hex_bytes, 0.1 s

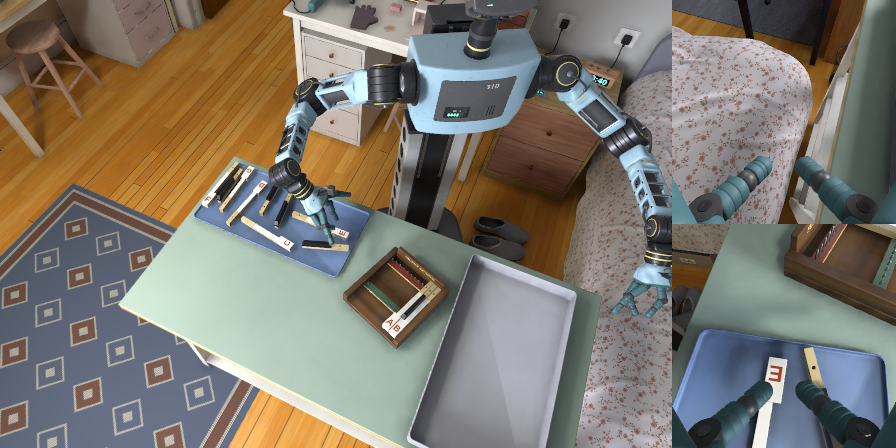R 4 1156 776, 64 74 -21, -28 -3 -96, 112, tips 19 -88 118, 19 88 118, -19 17 131, -19 -17 131. L 783 1129 472, -9 69 -71, -99 -1 11, 112, tips 19 88 119, 19 -88 119, -19 -17 132, -19 17 131. Base. Camera 1254, 0 83 55, 100 0 0

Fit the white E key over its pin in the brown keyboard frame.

77F7D57F17CC81684E000800800800800800800800800800800800800800800800800800800000800800800800800800800800800800800800800800800
